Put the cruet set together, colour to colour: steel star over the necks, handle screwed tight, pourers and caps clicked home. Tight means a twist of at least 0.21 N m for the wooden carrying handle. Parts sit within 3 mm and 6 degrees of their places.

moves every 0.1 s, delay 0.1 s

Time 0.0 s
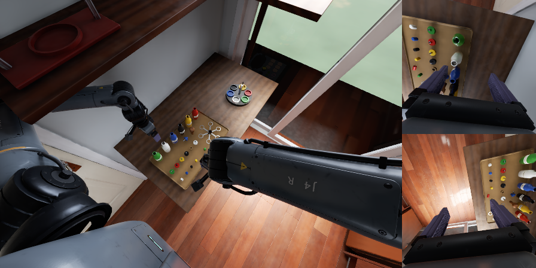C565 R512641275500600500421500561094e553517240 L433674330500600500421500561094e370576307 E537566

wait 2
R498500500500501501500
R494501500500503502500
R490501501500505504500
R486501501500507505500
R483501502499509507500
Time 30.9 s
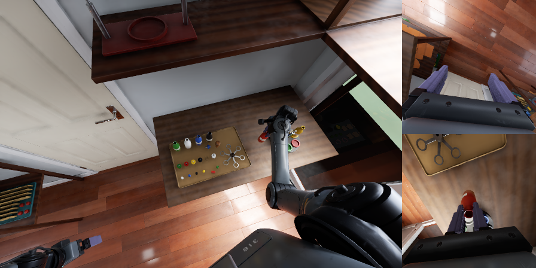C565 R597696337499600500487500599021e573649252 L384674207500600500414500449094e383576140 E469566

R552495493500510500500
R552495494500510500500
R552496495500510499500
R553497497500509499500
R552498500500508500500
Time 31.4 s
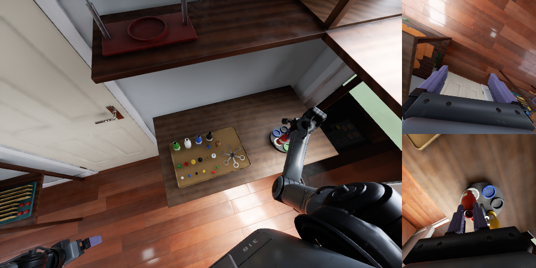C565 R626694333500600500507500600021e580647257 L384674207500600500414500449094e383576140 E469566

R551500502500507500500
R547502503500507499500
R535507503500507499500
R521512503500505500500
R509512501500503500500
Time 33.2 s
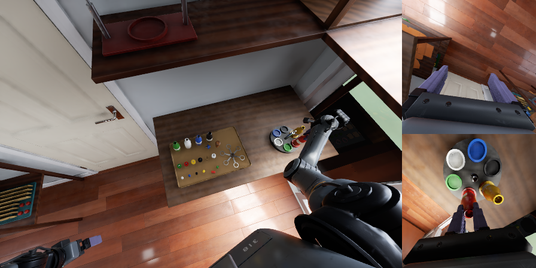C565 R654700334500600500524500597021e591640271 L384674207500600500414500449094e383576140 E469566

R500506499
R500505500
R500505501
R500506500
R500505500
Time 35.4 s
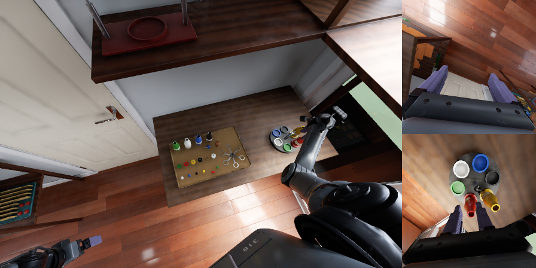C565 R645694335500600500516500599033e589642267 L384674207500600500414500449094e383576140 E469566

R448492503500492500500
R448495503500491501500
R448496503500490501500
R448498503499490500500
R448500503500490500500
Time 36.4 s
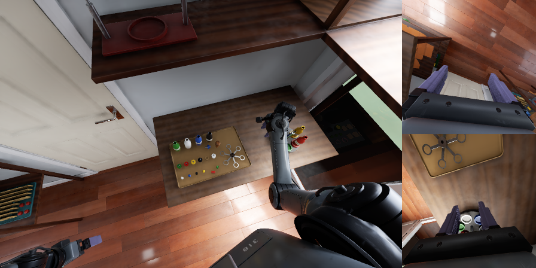C565 R587690339501600500478500598044e575649252 L384674207500600500414500449094e383576140 E469566

R448502503500489501500
R448502504500489500500
R448502504500489500500
R448502504500489501500
R448503503500490501500
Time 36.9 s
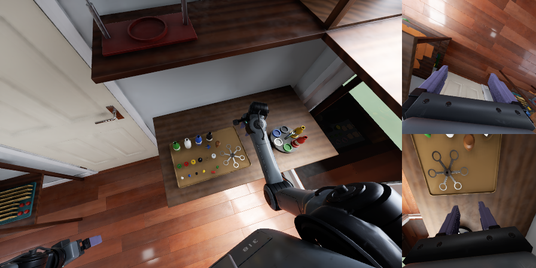C565 R558691341501600500458500591044e571649253 L384674207500600500414500449094e383576140 E469566

R448504503500490501500
R449504503500490500500
R448504503500491500500
R449506503500492501500
R450508502500492501500
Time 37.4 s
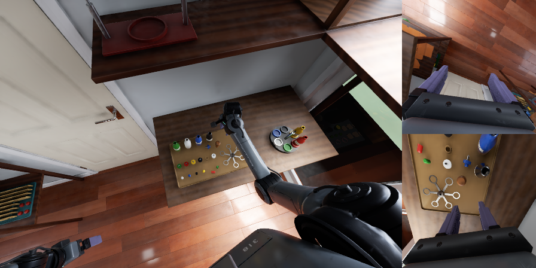C565 R530694343501600500442500581044e563648259 L384674207500600500414500449094e383576140 E469566

R454510502500492500500
R466512502500493500500
R478513501500495501500
R490512500500497501500
R497509500
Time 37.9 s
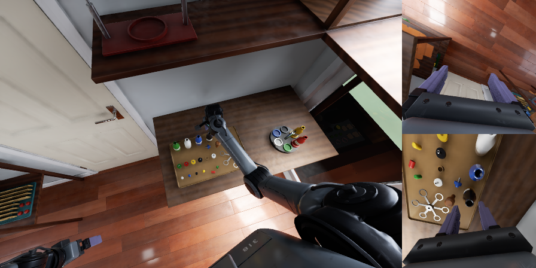C565 R511700343500600500432500574044e553646264 L384674207500600500414500449094e383576140 E469566

R500505501
R500503500
hold
hold
hold
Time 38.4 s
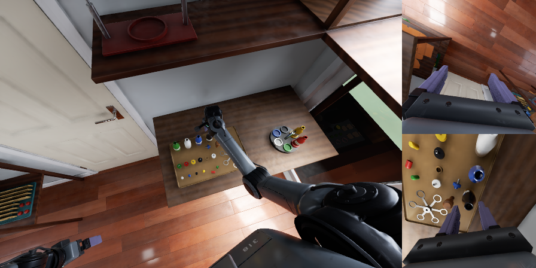C565 R510702343500600500432500573044e552646264 L384674207500600500414500449094e383576140 E469566

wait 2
R501504501
R501508501
R500513500
R500516500
R500514500
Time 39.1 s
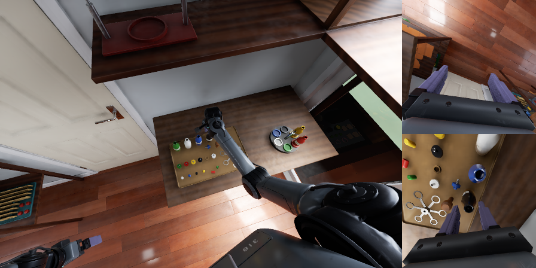C565 R511706344500600500432500573044e551646264 L384674207500600500414500449094e383576140 E469566

R500509500
R500505500
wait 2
R500500500500500500460
R500500500500500500460
R500500500500500500460
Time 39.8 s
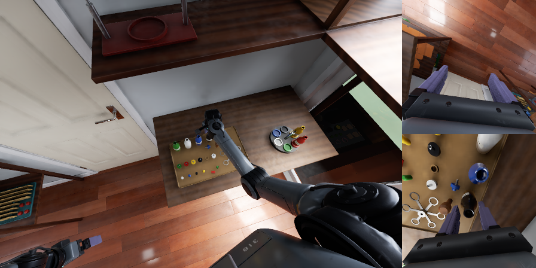C565 R511710344500600500432500573044e550646263 L384674207500600500414500449094e383576140 E469566

hold
R500500500500500500466
hold
hold
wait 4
R500494500
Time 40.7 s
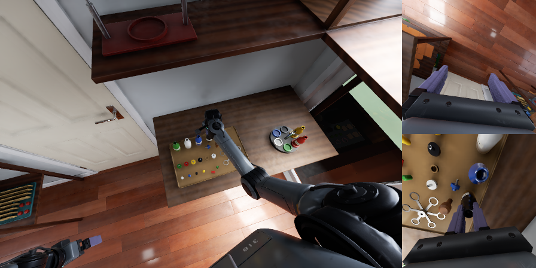C565 R511710344500600500432500573021e550646263 L384674207500600500414500449094e383576140 E469566

R501488500500501500500
R508483501500503500500
R517480503500504500500
R532482504500505500500
R543486505500506500500
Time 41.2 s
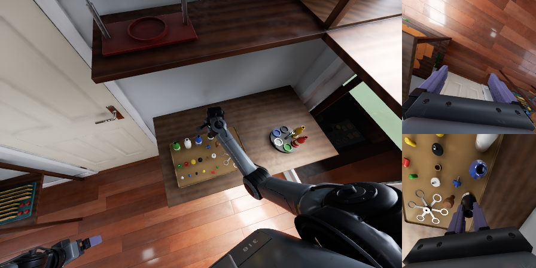C565 R514703344500600500435500576021e553646263 L384674207500600500414500449094e383576140 E469566

R549490506500507499500
R551492507500508499500
R551493507500509500500
R551495507500509500500
R551495507500509500500
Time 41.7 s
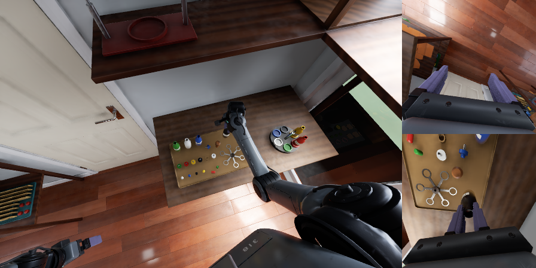C565 R541698347500600500446500584021e562648260 L384674207500600500414500449094e383576140 E469566

R552495507500509499500
R552496507500509499500
R551496507500509500500
R550496506500510500500
R551496506500510499500
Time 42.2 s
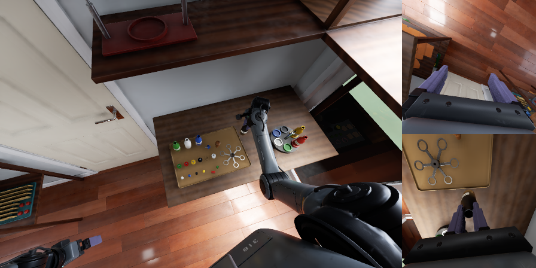C565 R569695351500600500461500592021e568647262 L384674207500600500414500449094e383576140 E469566

R552496507500510499500
R552496507500510500500
R551496507500510500500
R551497507500509500500
R551497507500509499500
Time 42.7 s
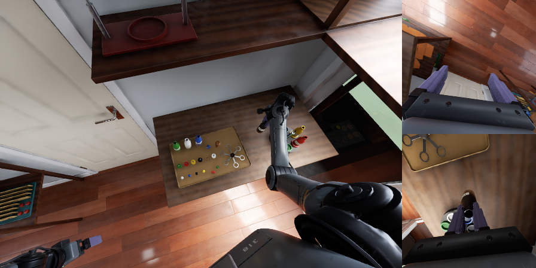C565 R597693354500600500480500598021e575645268 L384674207500600500414500449094e383576140 E469566

R551497507500508499500
R552498507500508500500
R552499506500508500500
R550501506501507499500
R545504506501506499500
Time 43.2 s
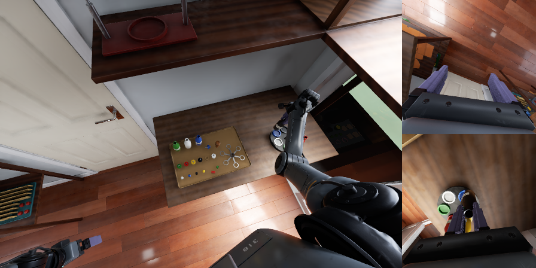C565 R626692358499600499496500600021e584638279 L384674207500600500414500449094e383576140 E469566

R533510504500506500500
R521513503500505500500
R509512501
R502509500
R500505500
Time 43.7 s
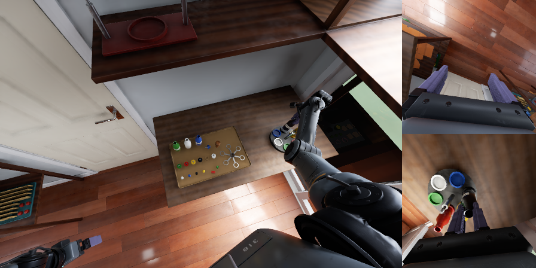C565 R642698359500600500505500600021e591631287 L384674207500600500414500449094e383576140 E469566

R500503501
hold
hold
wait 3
R500501499
R500502499
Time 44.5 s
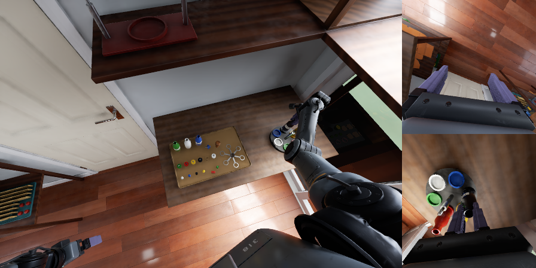C565 R642699360500600500505500600021e591631287 L384674207500600500414500449094e383576140 E469566

R500504499
R500505500
R500505500
R500505500
R500505500
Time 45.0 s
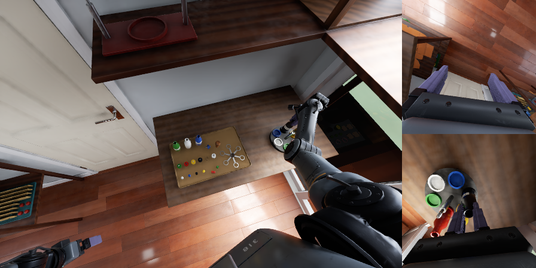C565 R642702359500600500505500600021e591630287 L384674207500600500414500449094e383576140 E469566

R500505500
R500505500
R500505500
hold
hold
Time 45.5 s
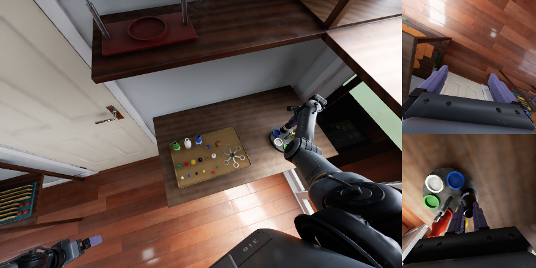C565 R642705359500600500505500600021e591630288 L384674207500600500414500449094e383576140 E469566

R500501500500500500512
hold
hold
hold
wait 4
R500494500
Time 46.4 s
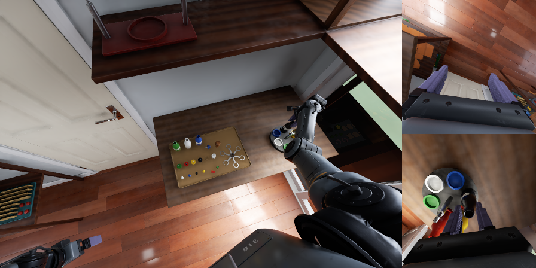C565 R642705359500600500505500600033e591630288 L384674207500600500414500449094e383576140 E469566

R499487500
R492482501500498500500
R482480501500495500511
R466482500500494500500
R455485498500494500500
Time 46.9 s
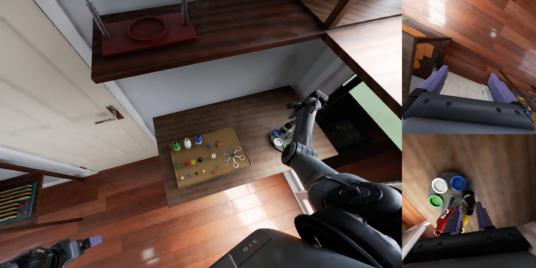C565 R636696360500600501500499600033e589633285 L384674207500600500414500449094e383576140 E469566

R448489495499493500500
R446492493499492500500
R446495492500492501500
R446497491500491501500
R446498490500491500500
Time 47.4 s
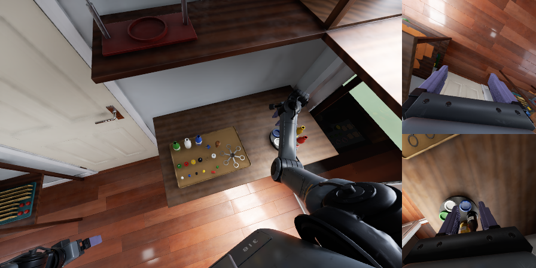C565 R608691357500600500486500599044e579642274 L384674207500600500414500449094e383576140 E469566

R447499489500491500500e484510479
R447499489499490501500
R446499489499490501500
R447500490500490500500
R447501489500489500500
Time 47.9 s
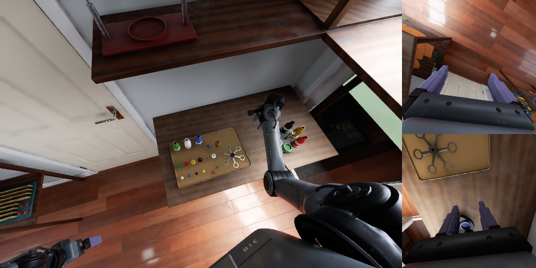C565 R578690351500600500468500595044e572647263 L384674207500600500414500449094e383576140 E469566

R447500490500489501500
R447500490500489501500
R446501490500489500500
R446501490500490500500
R447501490500490501500
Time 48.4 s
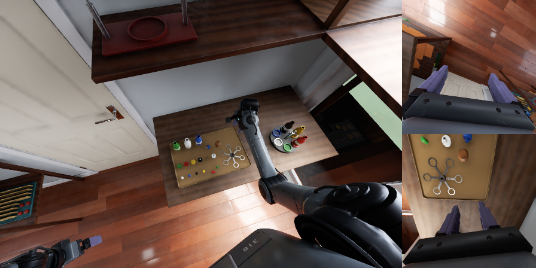C565 R548691345501600500449500586044e567648258 L384674207500600500414500449094e383576140 E469566

R447501490500489501500
R446501490500489500500
R446501490500489500500
R447502490500490501500
R447502490500490501500
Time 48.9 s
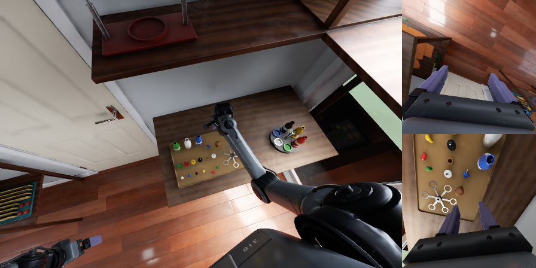C565 R519692340500600500432500574044e560648260 L384674207500600500414500449094e383576140 E469566

R447502490500490500500
R447502489500490500500
R447503489500491500500
R446503488500492501500
R447504488500492501500
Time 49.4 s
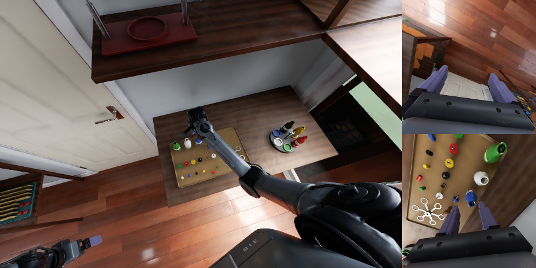C565 R489693334501600500420500560044e548645265 L384674207500600500414500449094e383576140 E469566

R448505488500492500500
R449507489500493500500
R452509490500493501500
R463512493500494501500
R476513496500495500500
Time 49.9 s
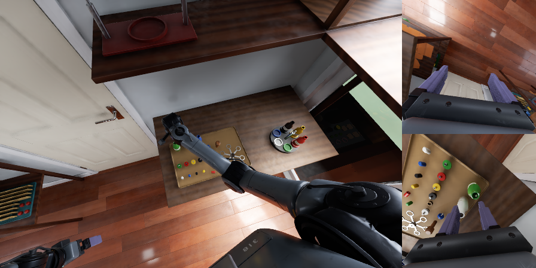C565 R462697328500600500412500548044e530638268 L384674207500600500414500449094e383576140 E469566

R489511498
R497508499
R501505500500500501500
R501503500
R500502500
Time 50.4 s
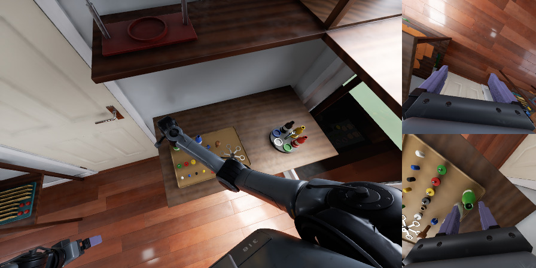C565 R457702328500600500411500545044e525634269 L384674207500600500414500449094e383576140 E469566

hold
hold
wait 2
R500504500
R500508500
R500513500
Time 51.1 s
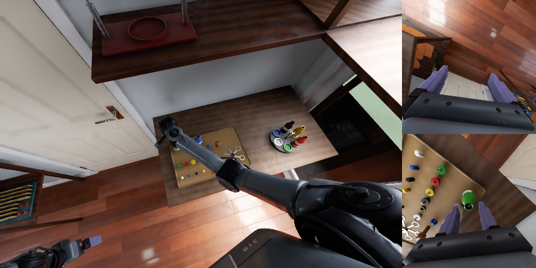C565 R457703328500600500411500545044e525634269 L384674207500600500414500449094e383576140 E469566

R500516500
R501514500
R500510500
R500505500
hold
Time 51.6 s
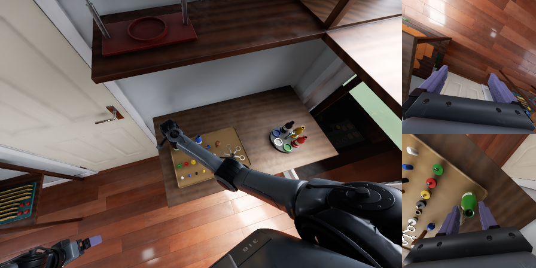C565 R457710328500600500411500545044e523633270 L384674207500600500414500449094e383576140 E469566

hold
R500500500500500500460
R500500500500500500460
R500500500500500500460
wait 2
R500500500500500500470
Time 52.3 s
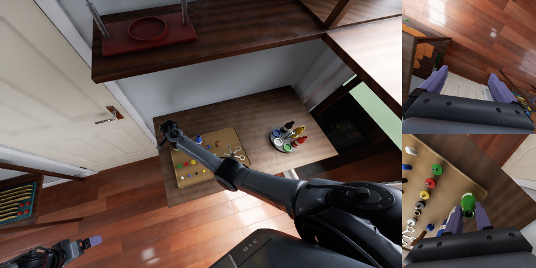C565 R457710328500600500411500545023e523633270 L384674207500600500414500449094e383576140 E469566

hold
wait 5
R500494500
R501488499500501500500
R507482495500503500500
R516479489500505500500
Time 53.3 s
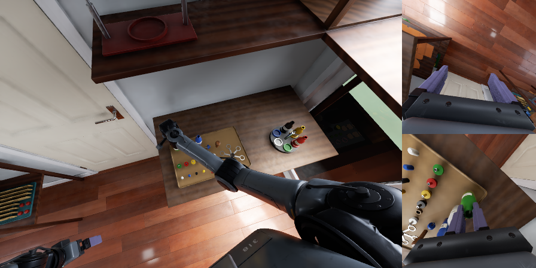C565 R457707328500600500411500546021e524634269 L384674207500600500414500449094e383576140 E469566

R529480483500506500500
R540482480499507499500
R547485482499507499500
R550487487500508500500
R552490492500509500500
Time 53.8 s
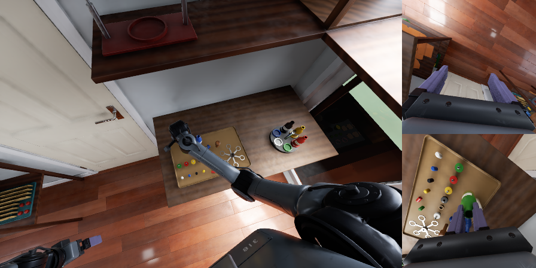C565 R474697319500600500417500556021e542645260 L384674207500600500414500449094e383576140 E469566

R554492495500509499500
R554492498500509499500e536507482
R554493500499510500500e532505480
R554495500499510500500e529502481
R553495502500510499500
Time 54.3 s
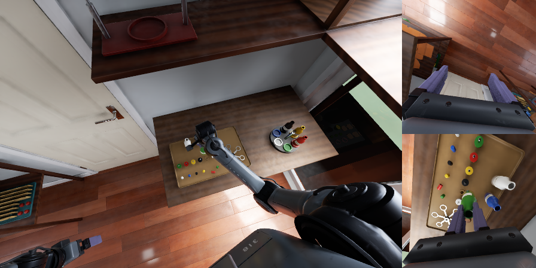C565 R504692316499600500428500569021e563650250 L384674207500600500414500449094e383576140 E469566

R554496503500511499500
R554496503500511500500
R553497503500511500500
R553497503500511499500
R554497504500511499500
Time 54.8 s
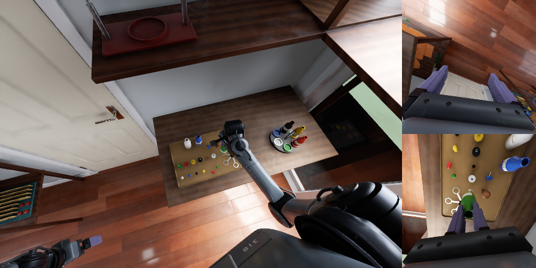C565 R533690317499600500444500583021e575650240 L384674207500600500414500449094e383576140 E469566

R554498504500511500500
R553499504500511500500
R553499504500511499500
R554499505500511499500
R553500505500511499500
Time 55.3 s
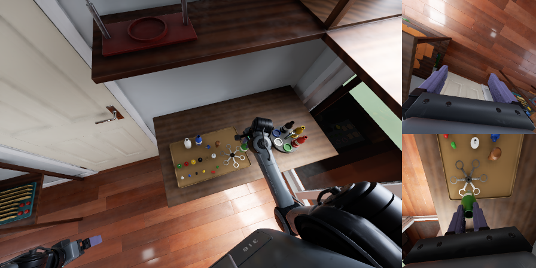C565 R563689319500600500462500593021e578649233 L384674207500600500414500449094e383576140 E469566

R552501505500511500500
R553501506500511500500
R554501506500510499500
R554501507500509499500
R553502507500509499500
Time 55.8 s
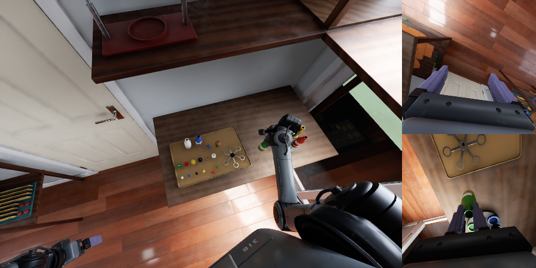C565 R593689321500600500482500598021e577649236 L384674207500600500414500449094e383576140 E469566

R553503507500509500500
R553505507500508500500
R552505508500508499500
R551507507500508499500
R548509506500507499500
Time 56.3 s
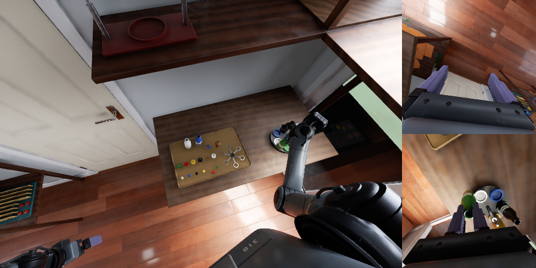C565 R622691325499600500499500600021e580648248 L384674207500600500414500449094e383576140 E469566

R536512504500506500500
R523514503500505500500
R511512501
R503508501
R500505500500500499500
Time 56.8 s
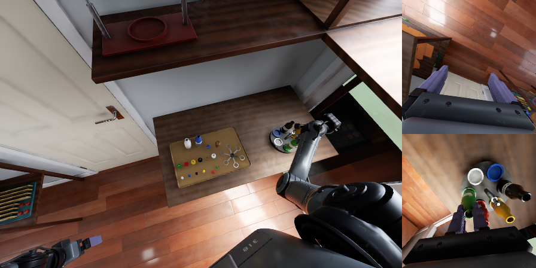C565 R639698327499600500509500600021e583646259 L384674207500600500414500449094e383576140 E469566

R500503500
R500501500
hold
hold
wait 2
R499501500
